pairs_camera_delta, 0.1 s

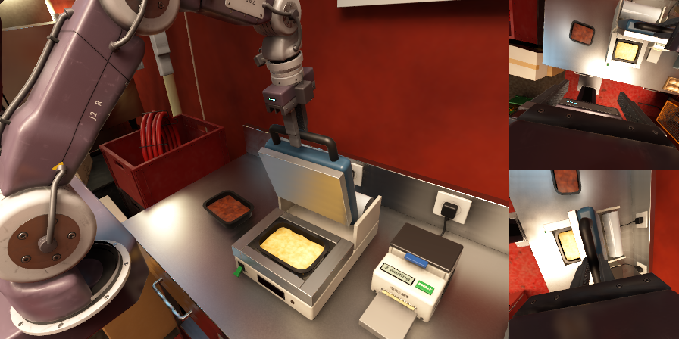R 101 -73 669, 25 74 63, 63 -61 47, 20. L -206 -205 578, 11 85 52, 70 31 -65, 110. Camera 698, -11 -85 -52

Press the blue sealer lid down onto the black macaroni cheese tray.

R: position x=-36 y=+46 z=-22 rotation rx=-4.9 ry=-2.1 rz=+4.5 grip=-20 | L: position x=-2 y=+1 z=-2 rotation rx=+0.1 ry=+0.0 rz=-0.1
